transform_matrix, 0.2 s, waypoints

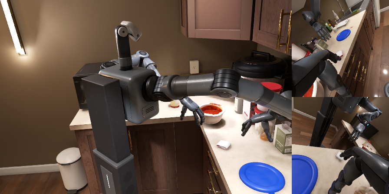R 345 -541 1037, -4 0 -100, -11 99 0, 96, tips 17 -13 122, 29 106 124, 6 107 124, -18 107 121. L 314 -188 1019, 0 0 -100, -10 99 0, 96, tips 17 13 122, 29 -104 124, 6 -108 125, -18 -107 121. Camera -639 -883 1675, 62 68 -38, 71 -70 -10
right matrix: -0.993 -0.113 -0.043 0.345 -0.113 0.994 -0.002 -0.541 0.043 0.003 -0.999 1.037; gripper: 0.096; thumb: 0.017 -0.013 0.122; index: 0.029 0.106 0.124; middle: 0.006 0.107 0.124; ring: -0.018 0.107 0.121
left matrix: -0.995 -0.103 -0.004 0.314 -0.103 0.995 0.003 -0.188 0.004 0.004 -1.000 1.019; gripper: 0.096; thumb: 0.017 0.013 0.122; index: 0.029 -0.104 0.124; middle: 0.006 -0.108 0.125; ring: -0.018 -0.107 0.121

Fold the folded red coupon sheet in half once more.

done
